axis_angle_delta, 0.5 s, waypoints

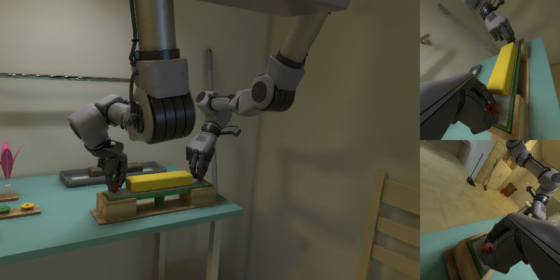R 418 -146 92, 1 9 -100, -52 85 7, 18, tips 14 31 124, 22 64 125, 5 63 125, -12 43 56, -28 40 50. L 415 137 94, 8 -1 -100, -66 75 -6, 17, tips 15 -30 124, 22 -62 125, 5 -62 125, -12 -43 55, -28 -40 51. Base. Camera -503 423 431, 82 -53 -20, -53 -85 7

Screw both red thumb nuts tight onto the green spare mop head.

right position: -0.1 0.1 -0.2; rotation: 0.00 0.00 -1.00 30.9; gripper: 0.3; thumb: 0.2 1.9 -0.6; index: -0.1 -1.2 -0.4; middle: 0.0 -0.9 -0.4; ring: 0.0 0.0 0.0; little: 0.0 0.0 0.0
left position: 0.1 0.0 -0.3; rotation: 0.00 0.00 -1.00 48.2; gripper: 0.2; thumb: 0.3 -2.8 -1.1; index: -0.1 1.6 -0.6; middle: 0.0 1.3 -0.6; ring: 0.0 0.0 0.0; little: 0.0 0.0 0.0
